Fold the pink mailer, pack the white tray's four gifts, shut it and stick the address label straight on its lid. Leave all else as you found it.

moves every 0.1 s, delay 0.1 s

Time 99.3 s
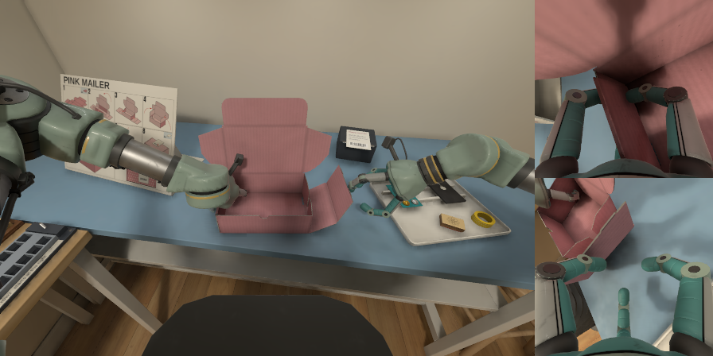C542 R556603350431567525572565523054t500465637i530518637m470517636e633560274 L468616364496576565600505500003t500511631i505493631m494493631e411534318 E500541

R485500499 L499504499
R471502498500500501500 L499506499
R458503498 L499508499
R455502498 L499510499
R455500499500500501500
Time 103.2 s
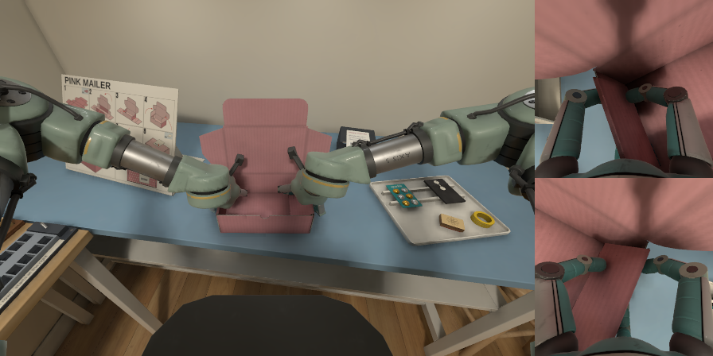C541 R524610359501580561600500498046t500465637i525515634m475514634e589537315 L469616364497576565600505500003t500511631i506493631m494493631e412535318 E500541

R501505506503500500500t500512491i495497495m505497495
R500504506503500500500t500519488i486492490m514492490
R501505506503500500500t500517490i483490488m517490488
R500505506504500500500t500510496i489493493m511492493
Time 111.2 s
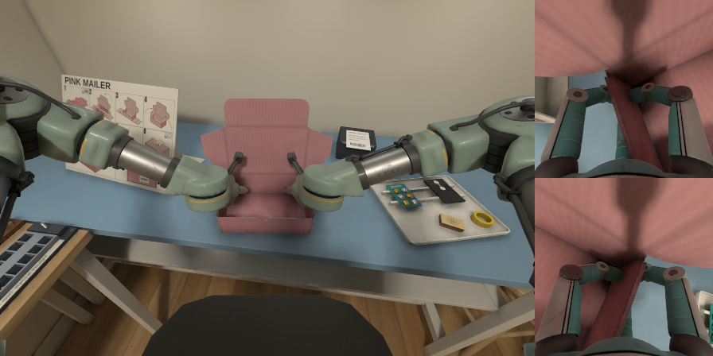C541 R526614365504572569600495499006t500489630i507508630m492507630e587541317 L469613365497572570600504500003t500514630i506496630m495496631e412534318 E500541

hold
R497504501501499500500t500505498i497491496m504492497e491492502 L500505501500500501500t500496499i491506494m509506494
R497505501502499500500t500504498i498491497m502493498e484485503 L501506501501500501500t500497499i492505495m507505495
R497506500t500503499i499492498m501494499e479478503 L501508501502500501500t500498500i493505496m506505496e510498503
R497508500503499500500i500493498m499494499e476477503 L501508501502501500500i494504497m505504497e516492503
R497509500i501493499m499495500e471475503 L501509500502501500500t500499500e524482502
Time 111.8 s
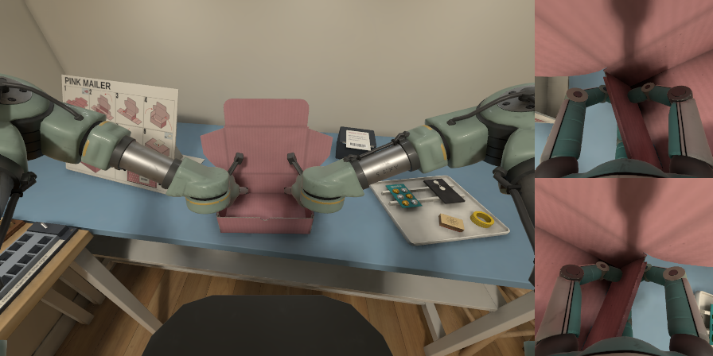C541 R526614365504571570600495499006t500489630i507508630m492508630e584536317 L469614365496571571600505501003t500514630i506496631m495496631e412534319 E500541

R497510500503499500500t500502500i498495499m501496499e464473503 L501509500503501500500i495504497e532476502
R496511500503498499500t500501500i498495499e454469502 L502510500i495504497m504504497e544471502
R498511500e447468500 L501510501503501501500t500500501e550470500
R499510500503498499500i499494498e456478500 L500510501e540481500
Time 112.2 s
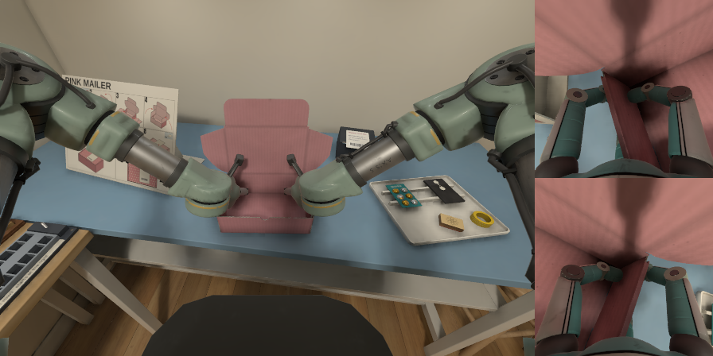C541 R526614366504570572600495499006t500490630i508509631m494509630e574525318 L469614366496570572600505501004t500514630i506495631m495495632e421524319 E500541

Ri499494498e472493501 Li495504497e526494502
R499510501
Rm499495500 Lt500499500
R499510501504499500500
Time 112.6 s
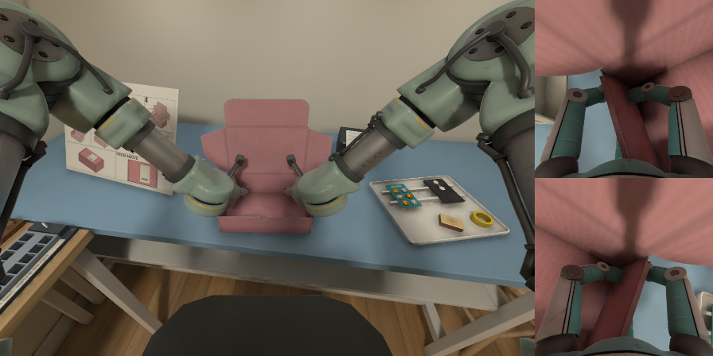C541 R526615366504570571600495499006t500490630i508509631m494509630e564517316 L469615366496570571600505500004t500515631i506495632m495495632e430517318 E500541

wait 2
R499507501 L500506501
R499504501503499499500e501509504 L500503501i495504498m504504497e497509504
R499501501502499498500e502508503 L500501501502500502500e497508503
R498499501501499496500e500506503 L501499501501500504500e500506503
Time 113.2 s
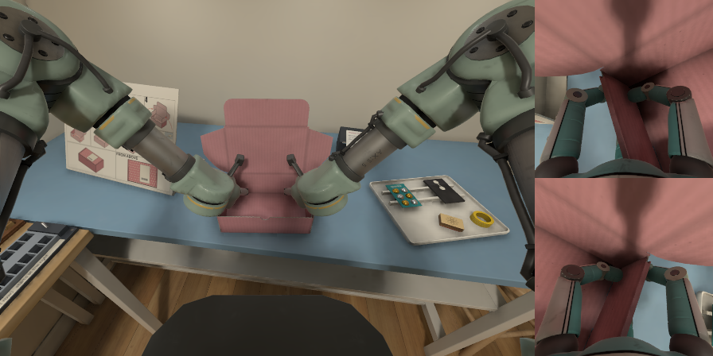C541 R526615365504570571600495499006t500490630i508509631m494509630e564516316 L469615366496570571600505500004t500514631i506495632m495495632e430517317 E500541

R498498501501499494500i499495499 L502498501500500506500i495504497m505504497e506503503
R498498500501499492500m499496499e491503503 L503498501501501508500
R498500499502499493500m500496499 L504499500502501507500e510506504
R498502498503499495500t500502500m501497499e495511505 L504501499503501505500e508510505
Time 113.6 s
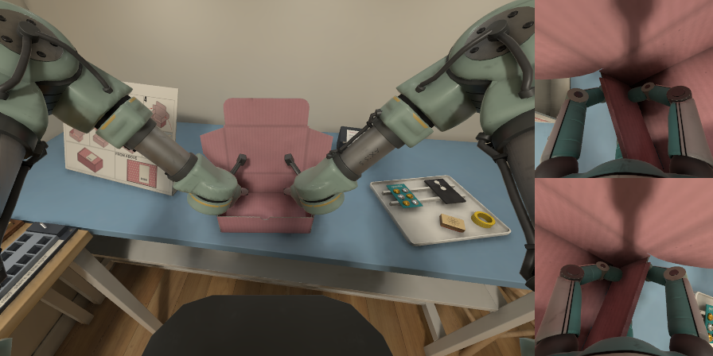C542 R526614365508571570599489500006t500489631i508508631m493508631e564517315 L469614365492571570599511500004t500515631i506496632m494496633e430517317 E500541

R498505498503499497500e498514506 L504504499503500503500t500498499e503514507
R498507498503500498500e500517508 L504507499503500502500e503516508
R498510498503500499500e499518508 L504509499504499501500e503518508
R498511498e497519508 L504511499e504519508
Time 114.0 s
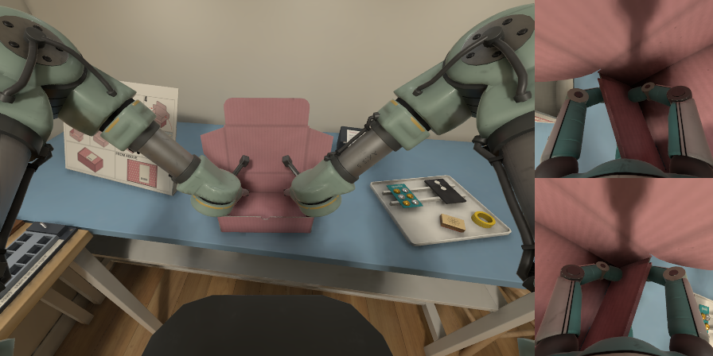C541 R526614365509569572599485501006t500489631i508509632m493507631e565519316 L469614365490569571599515499004t500515631i506495632m494496633e430519318 E500541

R498511498503501499500e495517507 Le507517507
Ri498495498m500496499 L503511499
R499511499504501498500 Lm505504496
hold
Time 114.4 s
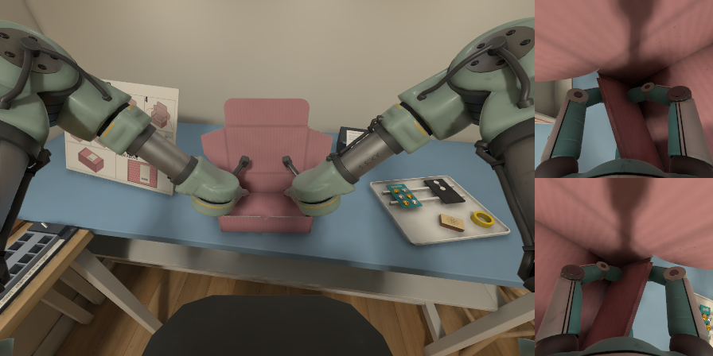C541 R526614366509570571599486501006t500489631i508509632m494508630e568521318 L469614366492570571599513498004t500514631i506495632m495496633e427522319 E500541

hold
hold
R499511498505501499500e483507506 L503510499506499502500e519508507
R499511498506501500500e480505505 L503510499507499501500e522505506
R498511499507501501500e473500504 L504510499507499500500e529500505
